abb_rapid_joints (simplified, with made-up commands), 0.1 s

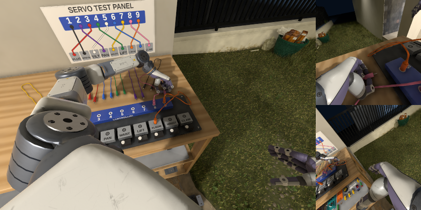R joints 14 67 -25 128 -91 40 -130, 425 -143 106, -21 82 -53, 98 15 -15, 96, tips 15 -12 123, 21 106 124, 4 106 125, -13 107 122, -28 104 102. L joints 47 63 -53 74 -63 66 144, 538 359 -4, -28 -37 -88, -79 62 0, 4, tips 18 -33 106, 18 -60 108, 6 -44 74, -10 -40 66, -21 -39 59. Torso joints 618. Base. Head 40 50. Camera 108 49 525, 49 41 -77, 64 -77 0
T_ROB_R: MoveAbsJ [13.9,67.2,-24.8,127.6,-91.1,40.1,-129.6], v10, fine, tool0;
T_ROB_R: g_MoveTo 96.0;
T_ROB_R: Set_thumb [15.0,-12.1,123.1];
T_ROB_R: Set_index [21.1,105.7,124.2];
T_ROB_R: Set_middle [4.0,106.3,125.3];
T_ROB_R: Set_ring [-12.5,106.7,121.6];
T_ROB_R: Set_little [-28.1,104.4,102.2];
T_ROB_L: MoveAbsJ [46.6,62.5,-52.9,73.5,-62.8,66.0,144.5], v10, fine, tool0;
T_ROB_L: g_MoveTo 4.1;
T_ROB_L: Set_thumb [18.4,-32.9,106.1];
T_ROB_L: Set_index [18.1,-60.5,107.5];
T_ROB_L: Set_middle [6.1,-43.6,74.0];
T_ROB_L: Set_ring [-9.8,-40.0,66.0];
T_ROB_L: Set_little [-21.1,-39.2,59.3];
Set_torso [618.0];
Set_base [0.0,0.0,0.0];
Set_head [39.9,50.1];

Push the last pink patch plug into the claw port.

T_ROB_R: MoveAbsJ [14.2,67.0,-25.0,127.5,-91.2,40.3,-129.4], v20, fine, tool0;
T_ROB_R: Set_thumb [14.9,-12.0,123.1];
T_ROB_L: MoveAbsJ [46.4,62.3,-53.0,73.1,-62.8,66.0,144.1], v30, fine, tool0;
T_ROB_L: g_MoveTo 0.3;
T_ROB_L: Set_thumb [17.4,-34.9,106.1];
T_ROB_L: Set_index [18.1,-55.5,107.6];
T_ROB_L: Set_middle [6.1,-43.9,73.8];
T_ROB_L: Set_ring [-9.9,-39.9,66.0];
T_ROB_L: Set_little [-20.8,-39.3,59.3];
Set_base [-0.1,0.0,0.0];
Set_head [39.8,50.0];
